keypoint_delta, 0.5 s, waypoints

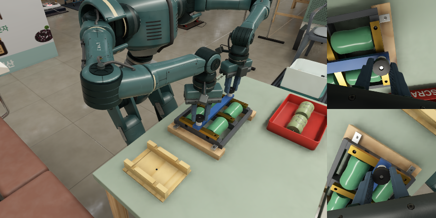R 119 493 574, 0 100 0, -100 0 -7, 31. L 264 493 745, 0 100 0, 90 0 44, 30. Base. Camera 600, 0 62 78, 100 1 0

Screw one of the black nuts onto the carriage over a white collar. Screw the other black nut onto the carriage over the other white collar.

R500501500483500467517500533 L501502500498500463503500537 B500500500
